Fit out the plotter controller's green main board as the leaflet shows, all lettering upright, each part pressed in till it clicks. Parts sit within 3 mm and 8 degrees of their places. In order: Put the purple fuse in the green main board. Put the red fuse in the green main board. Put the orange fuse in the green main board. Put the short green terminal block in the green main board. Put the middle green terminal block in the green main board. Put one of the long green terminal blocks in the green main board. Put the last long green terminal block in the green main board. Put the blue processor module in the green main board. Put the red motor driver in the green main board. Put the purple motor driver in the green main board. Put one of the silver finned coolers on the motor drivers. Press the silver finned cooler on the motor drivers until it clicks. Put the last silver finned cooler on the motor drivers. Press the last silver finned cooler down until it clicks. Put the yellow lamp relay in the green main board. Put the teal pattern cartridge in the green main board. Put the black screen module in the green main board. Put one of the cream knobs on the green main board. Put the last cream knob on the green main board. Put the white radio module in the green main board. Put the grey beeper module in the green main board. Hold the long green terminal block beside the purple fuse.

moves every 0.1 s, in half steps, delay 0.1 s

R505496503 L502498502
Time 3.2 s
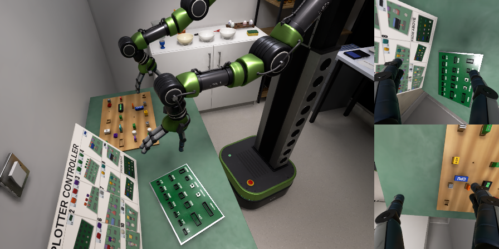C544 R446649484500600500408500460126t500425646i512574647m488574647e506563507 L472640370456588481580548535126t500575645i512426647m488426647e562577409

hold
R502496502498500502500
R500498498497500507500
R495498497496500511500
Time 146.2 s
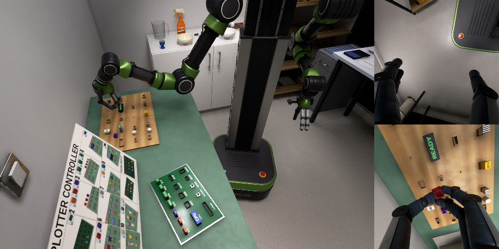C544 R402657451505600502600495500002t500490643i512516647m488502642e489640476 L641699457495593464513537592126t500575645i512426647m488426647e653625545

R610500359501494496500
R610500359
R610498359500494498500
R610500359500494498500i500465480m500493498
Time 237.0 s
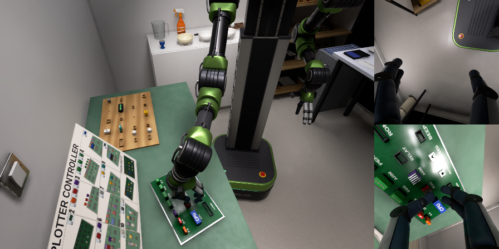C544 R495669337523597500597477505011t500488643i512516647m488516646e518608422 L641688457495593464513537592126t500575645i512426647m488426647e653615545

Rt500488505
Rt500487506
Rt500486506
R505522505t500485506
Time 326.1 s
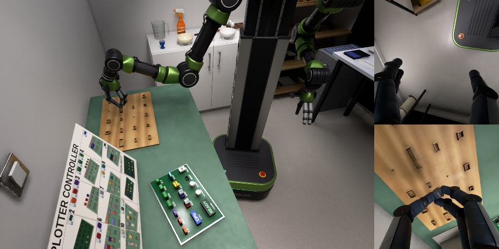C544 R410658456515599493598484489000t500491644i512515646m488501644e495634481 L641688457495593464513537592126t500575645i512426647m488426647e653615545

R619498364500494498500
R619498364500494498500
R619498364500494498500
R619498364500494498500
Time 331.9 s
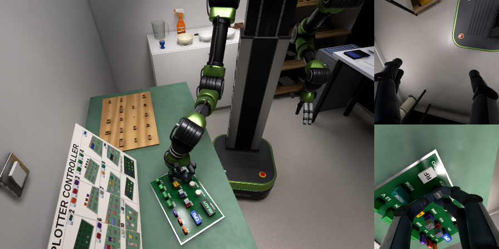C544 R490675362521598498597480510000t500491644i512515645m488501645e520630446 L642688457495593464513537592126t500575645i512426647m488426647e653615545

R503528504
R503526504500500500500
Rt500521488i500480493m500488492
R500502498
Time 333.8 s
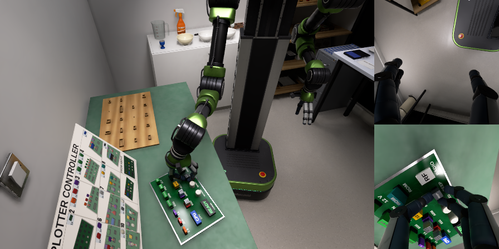C544 R491676363520598499597480510015t500485644i512523646m488511645e521631447 L641688457495593464513537592126t500575645i512426647m488426647e653615545

Rt500496501m500502501
R500496502t500497501
R500484502t500497501
R498468502
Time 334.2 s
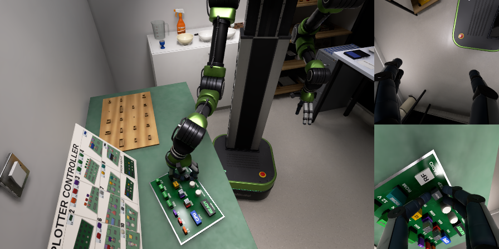C544 R491676363520598499597480510021t500481645i512519646m488518646e521631447 L641688457495593464513537592126t500575645i512426647m488426647e653615545

R498444502500500502500t500500501
R497422505499500506500t500495500i500506500m500506500
R493402514500500512500t500487499i500514500m500515500
R488388521502500518500t500479499i500522500m500522500
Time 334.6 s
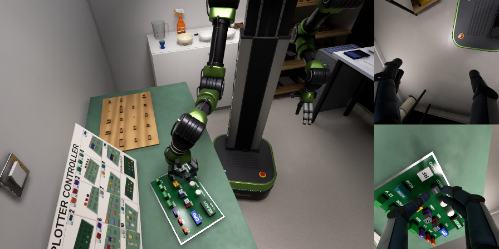C544 R490669363519598499598481510025t500478646i512520646m488519646e521630446 L641688457495593464513537592126t500575645i512426647m488426647e653615545

R485386526502500520500t500482500i500519500m500519500
R485396526502500522500
R486422523502498520500m500506500
R488450523504498520500
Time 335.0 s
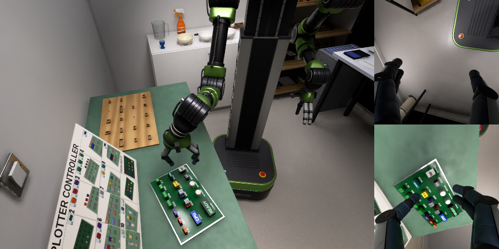C544 R488652366509600499599491510066t500457646i512541647m488540646e521629445 L641688457495593464513537592126t500575645i512426647m488426647e653615545

R491474516503500514500
R494488511
hold
hold
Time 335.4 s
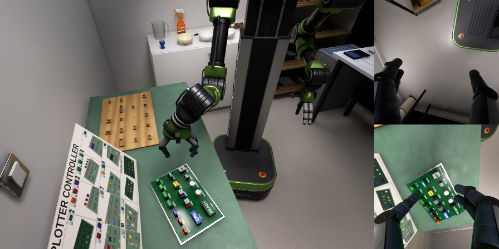C544 R486646369501600500599500510069t500456646i512542646m488543647e522629445 L641688457495593464513537592126t500575645i512426647m488426647e653615545

hold
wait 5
R495500487500492500500t500504500i500496500m500496500
R489506467500486498500t500512500i500488500m500488500
R482518442500478498500i500488500m500488500
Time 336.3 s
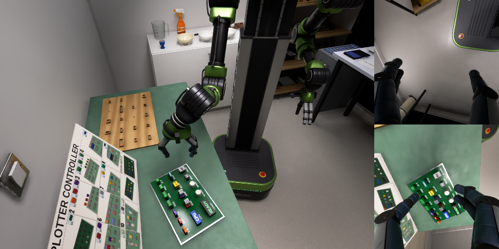C544 R485646368500600500599500512066t500458646i512541646m488541647e522629445 L641688457495593464513537592126t500575645i512426647m488426647e653615545

R476538421499472496500t500512500i500488500m500488500
R468562404499466496500t500512500i500488500m500488500
R464584393501460496500t500512500i500488500m500488500
R466586391501460496500t500505498i500496499m500496499
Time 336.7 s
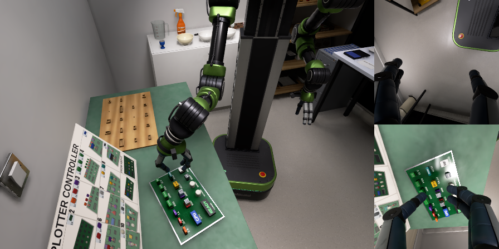C544 R481652355502600501596498528035t500473646i512526647m488526647e520625439 L641688457495593464513537592126t500575645i512426647m488426647e653615545

R467578397499464496500t500517494i500487496m500487496
R475566419497470496500t500505499i500497499m500497499
R483556446498478498500t500515495i500488497m500488497
R492542471t500494503i500503502m500502502
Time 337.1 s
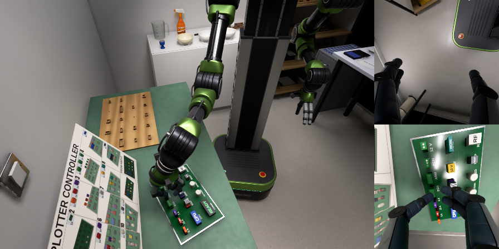C544 R476665339504600504589495546014t500485643i512516645m488517645e515615429 L641688457495593464513537592126t500575645i512426647m488426647e653615545

R498528488m500503502
hold
R500506500498498500500
hold
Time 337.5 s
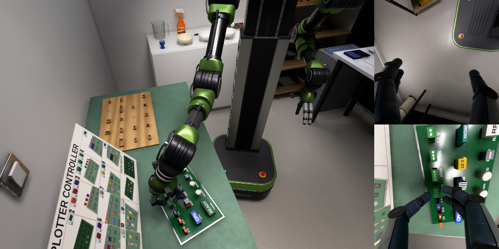C544 R475670337504600503587495549021t500481645i512518646m488518646e514612426 L641688457495593464513537592126t500575645i512426647m488426647e653615545

hold
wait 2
R502504502
R502510502498500500500
R502516502
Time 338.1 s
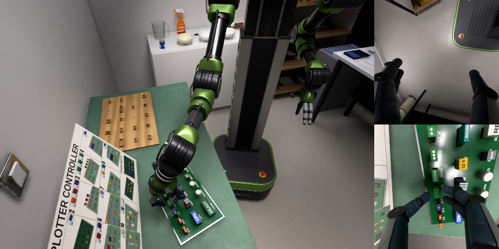C544 R475670337504600503587495549022t500480645i512519646m488519646e514613426 L641688457495593464513537592126t500575645i512426647m488426647e653615545

R500516502
R500514502
R500512502
hold
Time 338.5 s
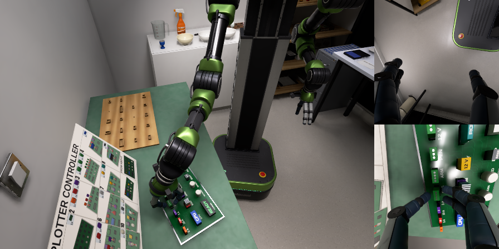C544 R476673337504600502587495549022t500480645i512519646m488519646e514613427 L641688457495593464513537592126t500575645i512426647m488426647e653615545

hold
hold
hold
R507500505
R510500508
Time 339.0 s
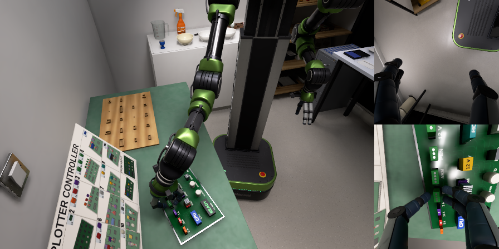C544 R475674337504600502587495550022t500480645i512519646m488519646e514613427 L641688457495593464513537592126t500575645i512426647m488426647e653615545

R512498508
R509498506
R507498505
hold
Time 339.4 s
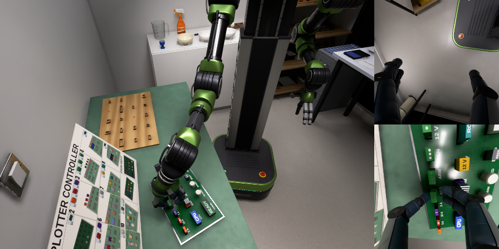C544 R477674337504600502587496550021t500480645i512517646m488519646e515614428 L641688457495593464513537592126t500575645i512426647m488426647e653615545

Ri500502501
R500500502i500503501
Ri500504501
Ri500504501
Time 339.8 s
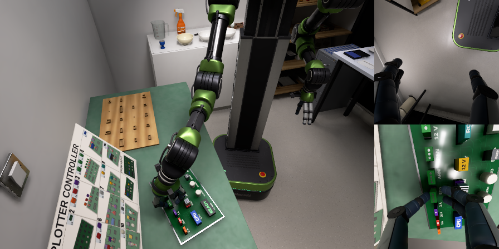C544 R477674337504600502587495550021t500480645i512517646m488519646e515614428 L641688457495593464513537592126t500575645i512426647m488426647e653615545

Ri500504501
hold
Ri500504501
Ri500505501
hold
R505498503
hold
R505498505
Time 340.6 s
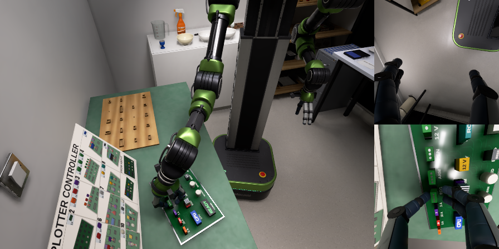C544 R477674337504600502587495550022t500480645i512518646m488519646e515614428 L641688457495593464513537592126t500575645i512426647m488426647e653615545

Ri500505502
hold
hold
R502500502i500505501
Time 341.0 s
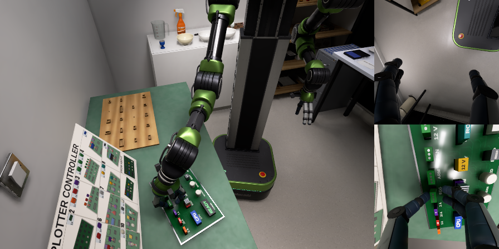C544 R477674337504600502587495550022t500479646i512518647m488519646e515615428 L641688457495593464513537592126t500575645i512426647m488426647e653615545

hold
R500500502t500501500i500506500
hold
hold
R505500503
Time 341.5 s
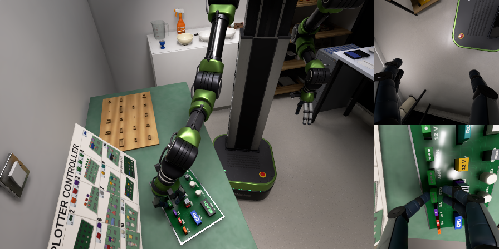C544 R477674337504600502587495550022t500480646i512519647m488519646e515614428 L641688457495593464513537592126t500575645i512426647m488426647e653615545

hold
R507500505
Ri500505501
hold
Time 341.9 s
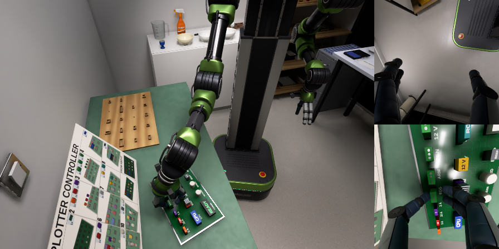C544 R477674337504600502587495550022t500480646i512519646m488519646e515614428 L641688457495593464513537592126t500575645i512426647m488426647e653615545

hold
R503500504
R500500502
Ri500505502
hold
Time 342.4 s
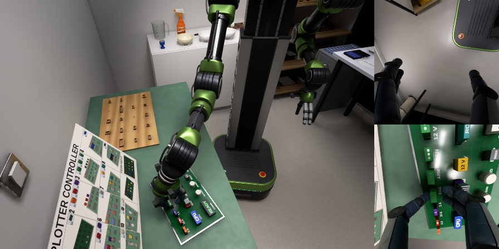C544 R477674337504600502587495550022t500480646i512519646m488519646e515614428 L641688457495593464513537592126t500575645i512426647m488426647e653615545

hold
R500502500502500498500t500501500i500501500
R498502498i500499500m500499500
R496502499503500495500
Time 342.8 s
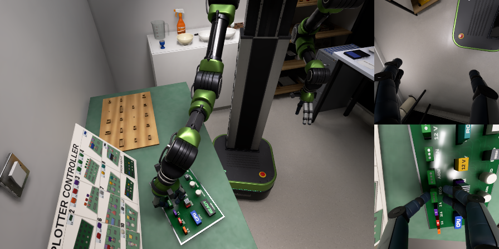C544 R477674337505600503587494550022t500480646i512520647m488519646e515614427 L641688457495593464513537592126t500575645i512426647m488426647e653615545

R496502499i500499500
R496498499i500499499
R498498500500500498500
Ri500499499
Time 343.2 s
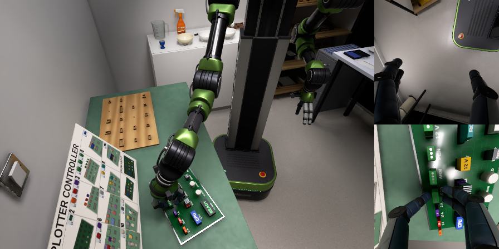C544 R476675337507600504587492550021t500481646i512519647m488518646e514612426 L641688457495593464513537592126t500575645i512426647m488426647e653615545

Rt500505500i500495500m500496500
Rm500495500
Rt500505500
Rt500501500i500495500m500495500
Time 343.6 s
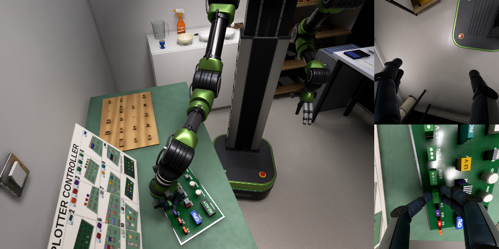C544 R476675337507600504586492550013t500484646i512515647m488514646e514612426 L641688457495593464513537592126t500575645i512426647m488426647e653615545

Ri500495500m500495500
Ri500495500m500495500
Rt500502500i500499500m500499500
Rt500515494i500490496m500490496
Rt500528485i500480490m500481490
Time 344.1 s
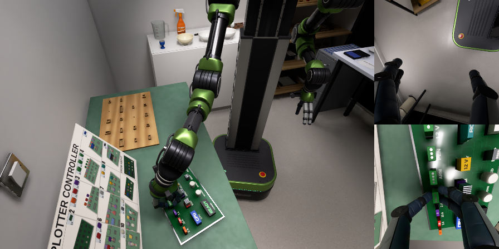C544 R476675337507600504586492550010t500484646i512511647m488511647e514612426 L641688457495593464513537592126t500575645i512426647m488426647e653615545

Rt500535476i500473484m500473484
Rt500533477
Rt500532479i500472484m500472484
hold
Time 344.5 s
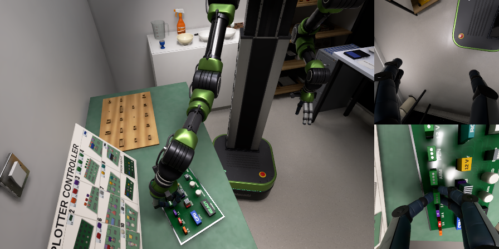C544 R476675337508600504586491549005t500488644i512511646m488510646e513612426 L641688457495593464513537592126t500575645i512426647m488426647e653615545

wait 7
R502494500
hold
Rt500531481
hold
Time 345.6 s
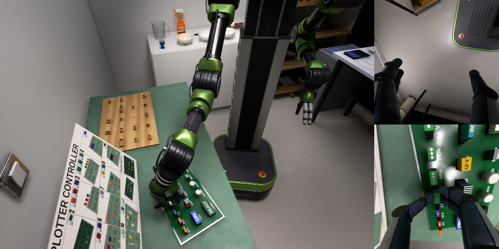C544 R476675337508600504586491549005t500488644i512511646m488510646e514612426 L641688457495593464513537592126t500575645i512426647m488426647e653615545

hold
R500496500
R500502500
R500506500
R500508500
hold
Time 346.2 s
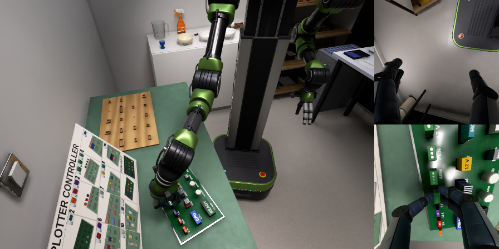C544 R476675337507600504586492550005t500489644i512511646m488510646e513611425 L641688457495593464513537592126t500575645i512426647m488426647e653615545

hold
R500508500
Ri500471483m500471483
hold
Rt500525486i500476487m500476487
R500500500t500510496i500490496m500490496
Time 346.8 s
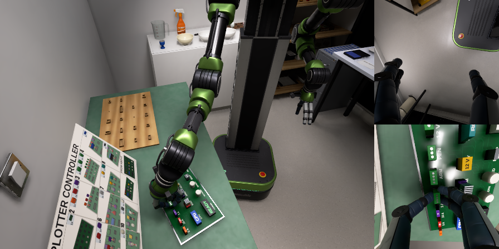C544 R476675337507600504586492550005t500489644i512511646m488510646e513611425 L642688457495593464513537592126t500575645i512426647m488426647e653615545

R500492500t500499500i500500501m500501500
Rt500498500i500502500m500502500
R500492500t500497500i500502500m500502500
R500494502i500502499m500501499
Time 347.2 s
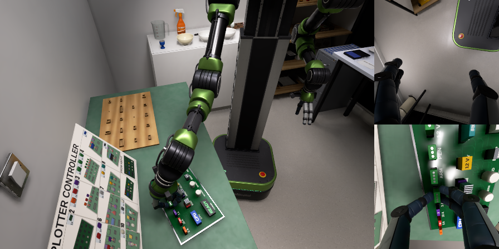C544 R476675336507600504586492550010t500486644i512514647m488514647e513611425 L641688457495593464513537592126t500575645i512426647m488426647e653615545

hold
Rt500501500
hold
hold
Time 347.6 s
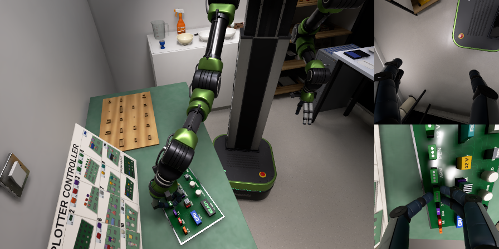C544 R476674336507600504586492550012t500485644i512515646m488514646e513611425 L641688457495593464513537592126t500575645i512426647m488426647e653615545

hold
R500500502
R501502504
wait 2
R500498502
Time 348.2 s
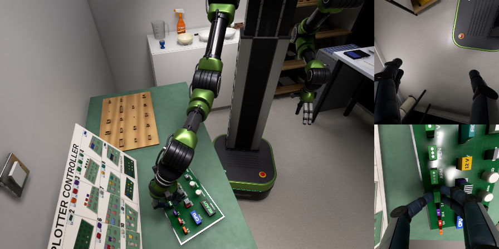C544 R476675337507600504586492550012t500486644i512515646m488514646e513611425 L641688457495593464513537592126t500575645i512426647m488426647e653615545

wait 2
R500496502500502500500t500502501i500496500m500496500
R501496504
Rt500503501i500496500m500499500
Rt500505498i500496498m500496498
